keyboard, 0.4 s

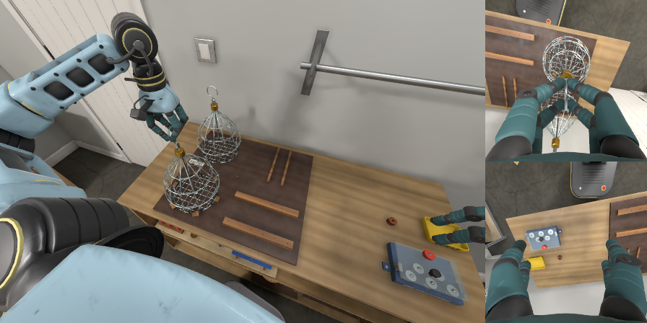R 404 315 76, 0 100 0, -87 0 50, 112, tips 19 -66 131, 19 66 131, -19 66 131, -19 -66 131. L -193 324 375, 0 100 0, -98 0 18, 0, tips 18 7 131, 19 -8 131, -19 -8 131, -19 8 131. Base. Head 30 50. Camera 664, 0 77 64, 100 0 0

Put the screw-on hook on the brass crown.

L> f8 s1
